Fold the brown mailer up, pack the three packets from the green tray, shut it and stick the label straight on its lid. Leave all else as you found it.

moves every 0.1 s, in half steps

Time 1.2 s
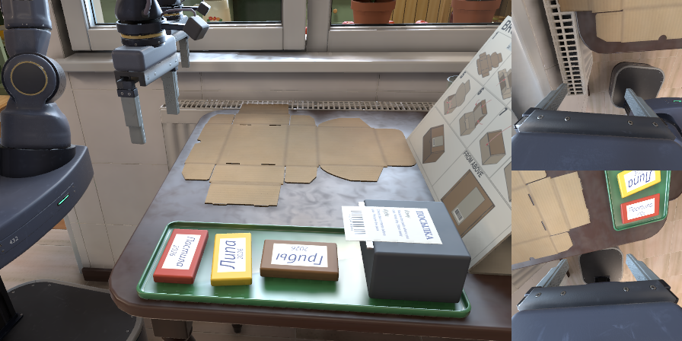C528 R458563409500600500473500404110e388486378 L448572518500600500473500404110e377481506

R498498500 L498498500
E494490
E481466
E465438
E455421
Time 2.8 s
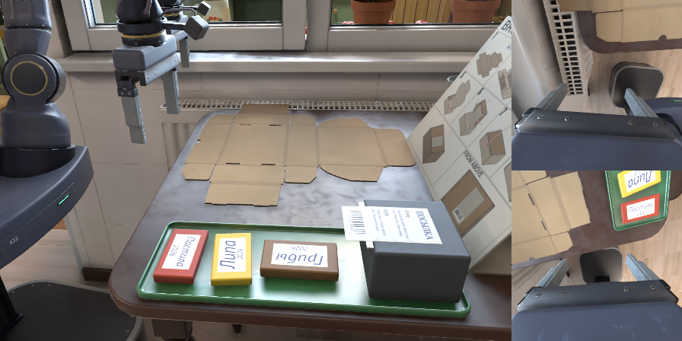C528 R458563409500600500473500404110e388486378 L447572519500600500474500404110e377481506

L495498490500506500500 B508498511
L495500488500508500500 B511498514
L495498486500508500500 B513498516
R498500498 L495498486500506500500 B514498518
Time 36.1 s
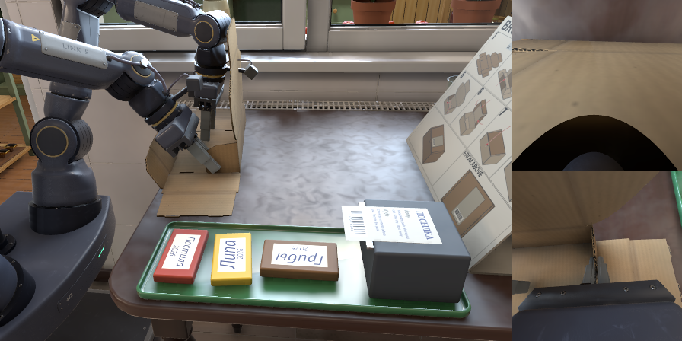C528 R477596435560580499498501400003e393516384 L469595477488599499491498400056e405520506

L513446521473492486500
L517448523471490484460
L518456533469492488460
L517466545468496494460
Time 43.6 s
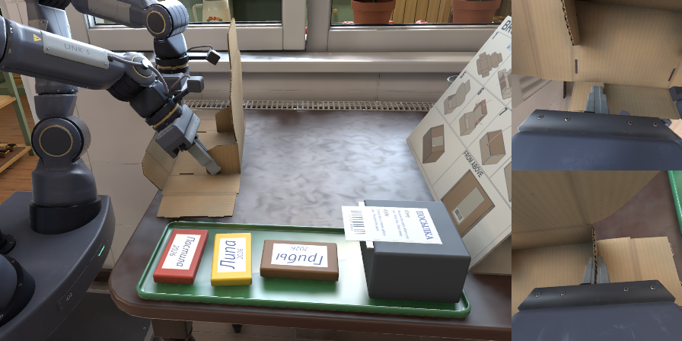C528 R478597434560580498496500400003e394516385 L454591474500600500497500400000e384517505

L498460506
L501424516500500498510
L507424520498500492507
L513446519499500484509
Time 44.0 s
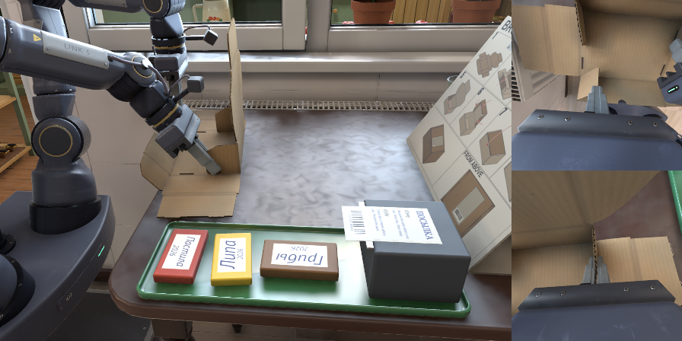C528 R478597434560580498496500400003e394516385 L454580477502600500497500400000e380517505

L519474517499500474500
L525492513500500466504
L525502513500500464500
L525504513500500464515
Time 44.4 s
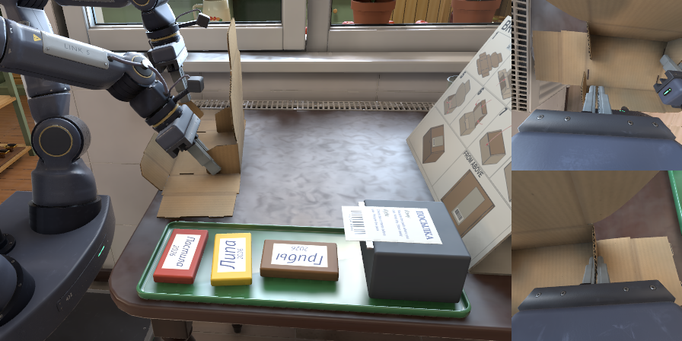C528 R478597434560580498496500400003e394516385 L459577480523597499497500400005e370517503

L525504513498500462500
L527504514498500462506
L525502511498500462500e451510481
L525502511500500462505e455510481
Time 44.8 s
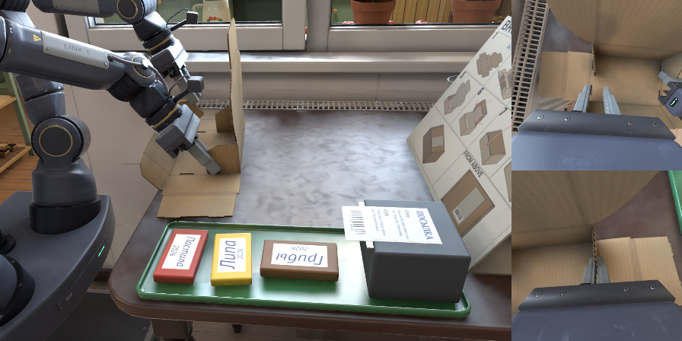C528 R478597434560580498496500400003e394516385 L465578483548588498497500400025e360519500

L525504513500500462500e461510484
L525504511500500466500
L516502509499500478500
hold
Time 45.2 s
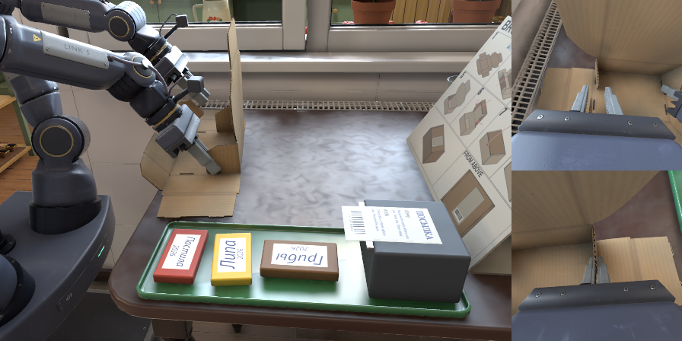C528 R478597434560580498496500400003e394516385 L469579485566575498497500400030e354520497

hold
hold
L494528500
L488556499
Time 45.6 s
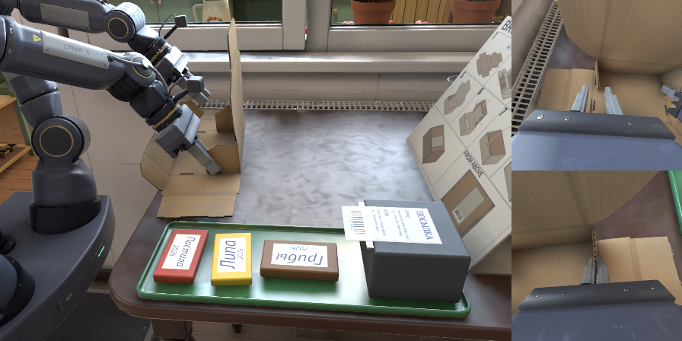C528 R478597434560580498496500400003e394516385 L469580485567574498497500400030e354520497

L484572499
L486566499
L494546500
L504526500
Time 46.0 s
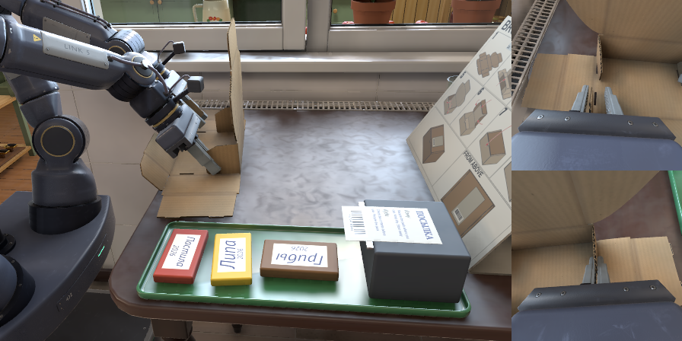C528 R478597434560580498496500400003e394516385 L467593485567574498497500400030e356520496

L510514499
L512512499
L518504499
L524500499
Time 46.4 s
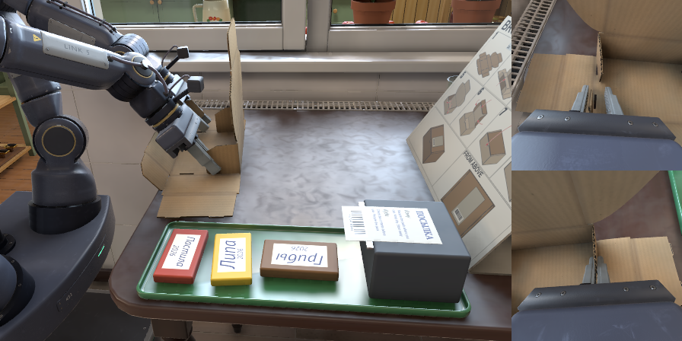C528 R478597434560580498496500400003e394516385 L469595485567575498497500400030e360518496

L530500500
L530502498
L532504500
L530506500
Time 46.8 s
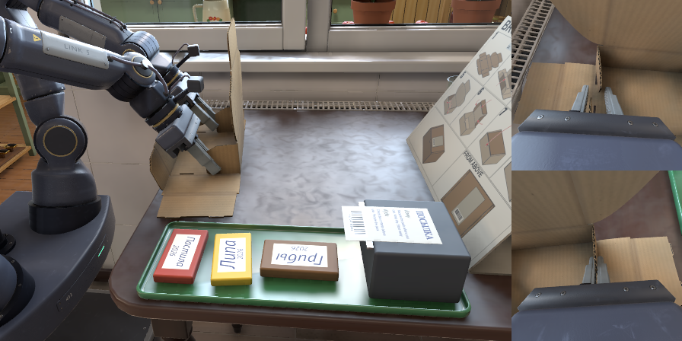C528 R478597434560580498496500400003e394516385 L475594485566575498497500400030e366517498

L528510500
L524512499498500496470
L514510499
hold
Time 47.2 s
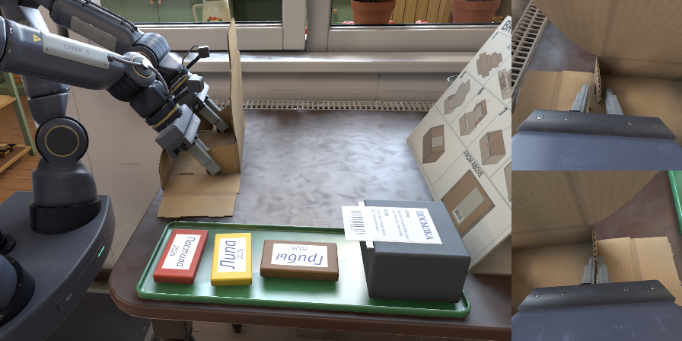C528 R478597434560580498496500400003e394516385 L480595485566575498497500400028e372516499

hold
hold
L500506502500500498500
hold
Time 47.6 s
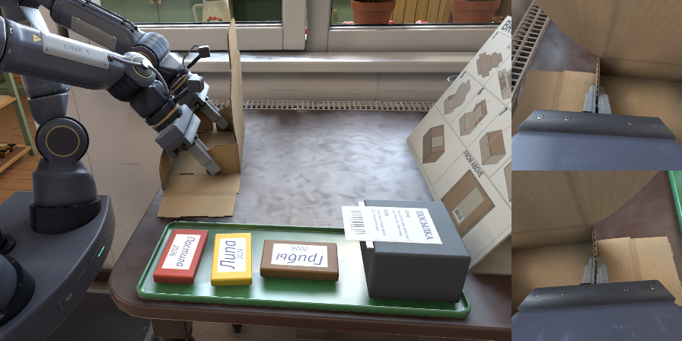C528 R478597434560580498496500400003e394516385 L480595485566575499498500400003e372516499

hold
R500504494500498504520
R501494488500498506500
R501492488
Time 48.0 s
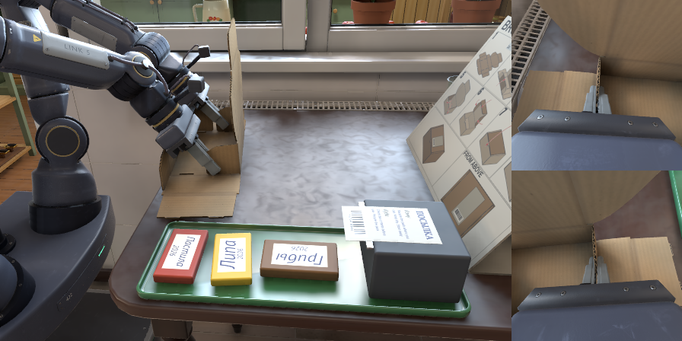C528 R478597433559581498497500400005e394516384 L480595485566575499498500400003e372516499

R498486494
R482458501
R468422500502500502494
R458418498501500510500
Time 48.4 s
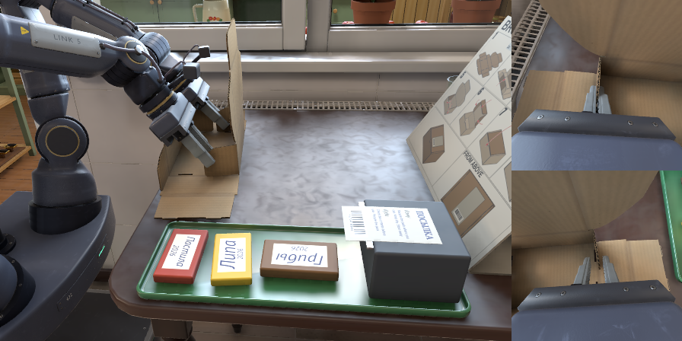C528 R475588433558582499497500400023e390515379 L480595485566575498497500400002e372516499

R456438492501500522486
R457462490500500532500
R455476485500500536495
R437486478500500534500
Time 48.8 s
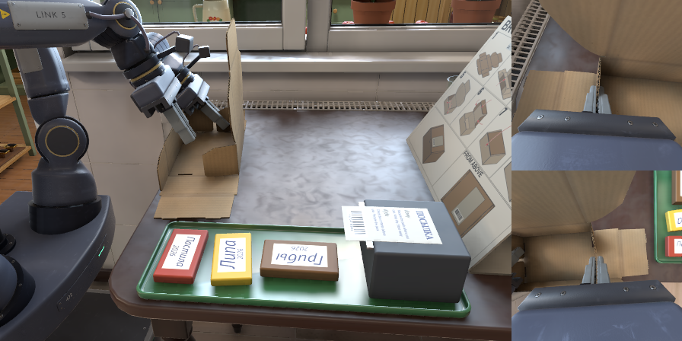C528 R466578431541591499497500400003e389514375 L480595485566575498497500400002e372516499

R420496469500500530495
R412510465501500526500
R418528467501500522500
R449562481499500514500
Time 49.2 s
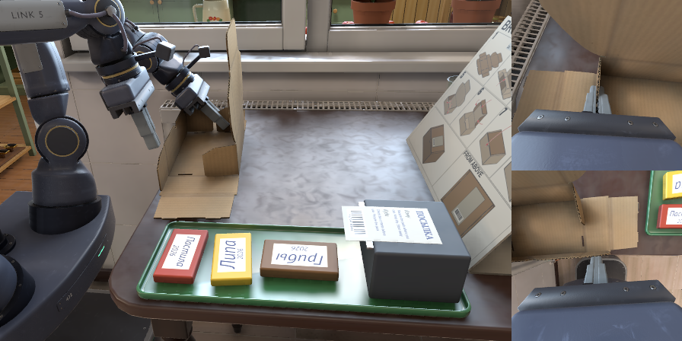C528 R449580424524597500497500400000e383514367 L480595485566575498497500400002e372516499

R484586491
R527568489500502506500
R557528487502500506500
R572502498501500510500
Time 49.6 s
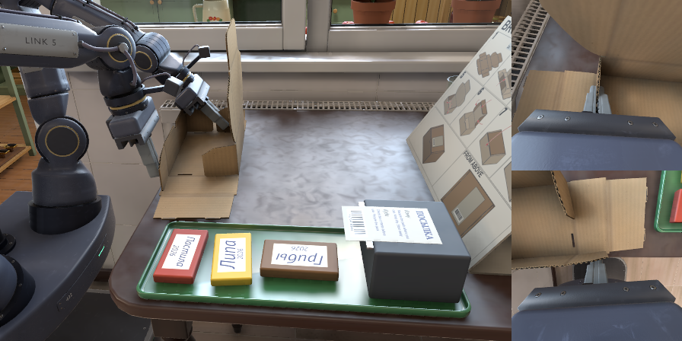C528 R453592422519598500497500400000e388514369 L480595485566575498497500400002e372516499

R571500516499500512500
R560500539499500514500
R543500560501500514500
R518498573501500516500
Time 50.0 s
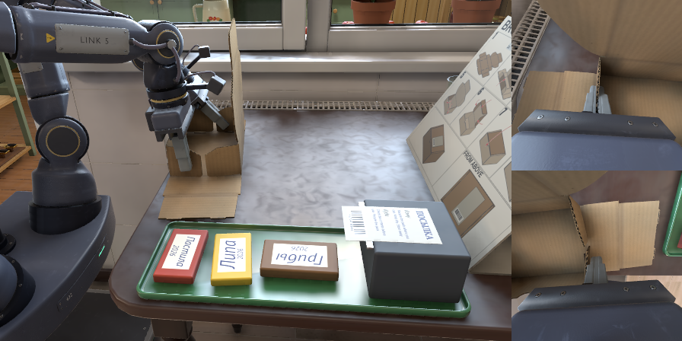C528 R465592429509600500497500400000e401518380 L480595485566575499498500400002e372516499

R494498576501500514500
R468500570501500510500
R453500557502500506500
R464498532
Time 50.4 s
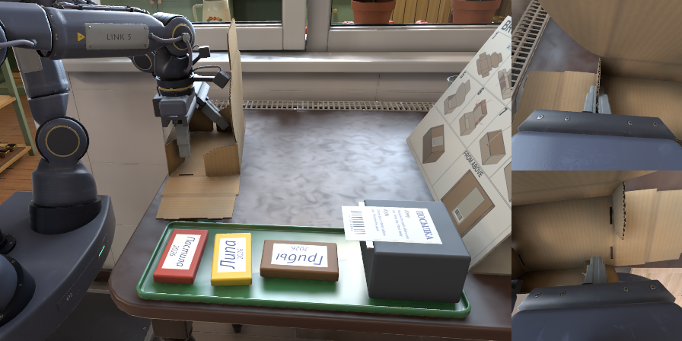C528 R460592443501600500497500400000e406520388 L480595485566575498497500400002e372516499

R485492509
R511462491
R525428479502500500510
R534424462508500498506
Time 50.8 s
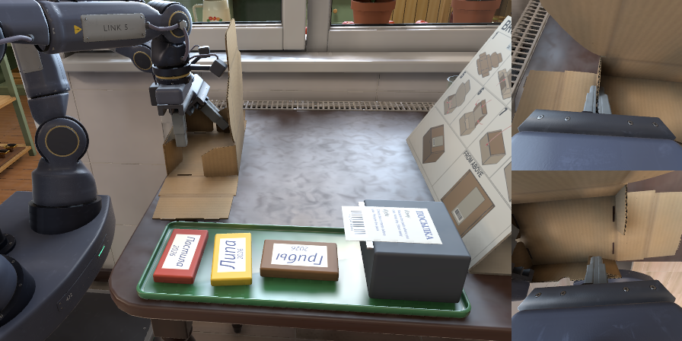C528 R461585443500600501497501400000e405520388 L480595485566575497496500400002e372516499

R531440448516500495509
R526464433525502491500
R522476423531502490510
R521488415531502492500
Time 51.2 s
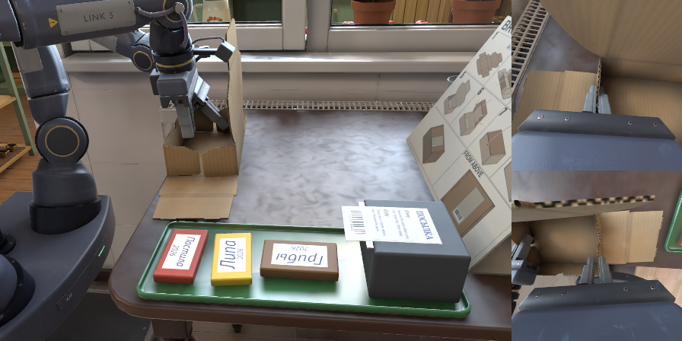C528 R467576431505599516497517401012e401518375 L480595485566575497496500400002e372516499

R519494411529502492504
R515500409526502493500
R514502401522502493505
R512504400520502493500
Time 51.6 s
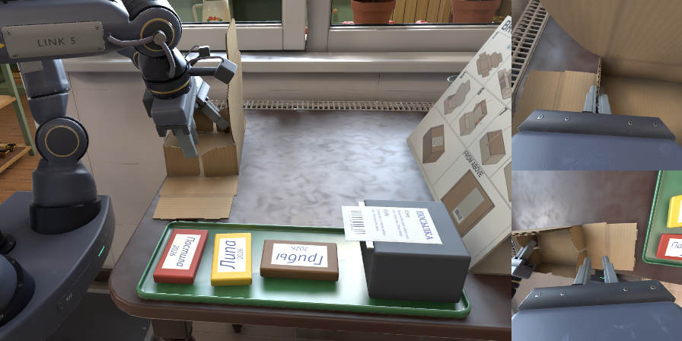C528 R470576412510593535497535406021e393517360 L480595485566575497496500400002e372516499

R512506399520502493504 L498506502
R512506399520502495500
R511506408518502495500
R506504438512502497500
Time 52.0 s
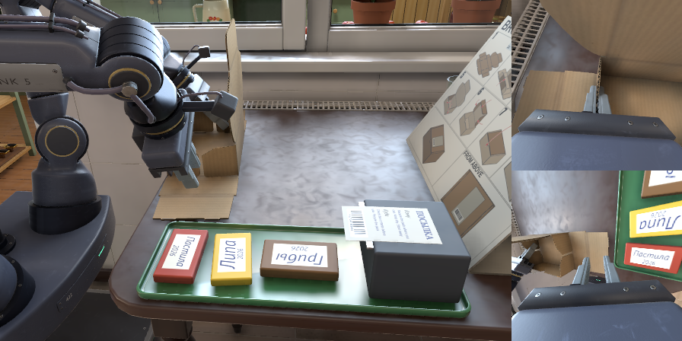C528 R473577391515587547497548412025e387518353 L480595485566575497496500400002e372516499

hold
hold
hold
R500500500
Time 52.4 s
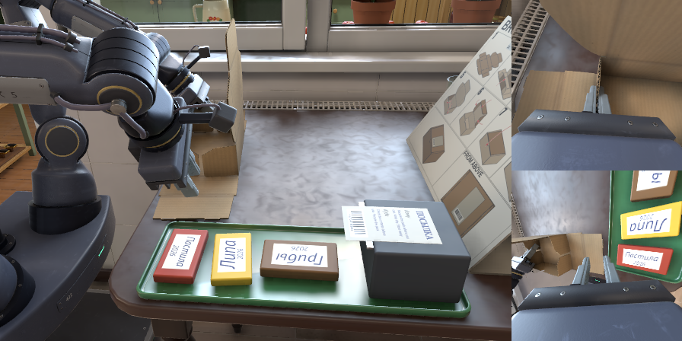C528 R473577389516586549497550414025e386518352 L480595485566575497496500400002e372516499

L498506502498498498500
L498506504488498499500
L498504506476498499500
L498504506470498500500
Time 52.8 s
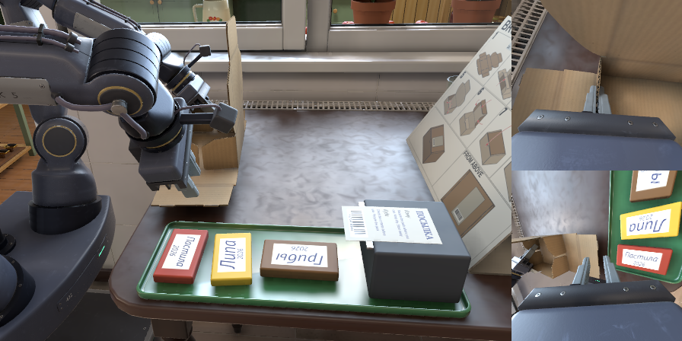C528 R473577388516586549497550413025e387518352 L480595485566574490497489401002e372517501

L498502506468500500500
L498502504468500500500
R498500504502500500500 L498500504470500500500
R495510516510500499500 L500500502480500499500
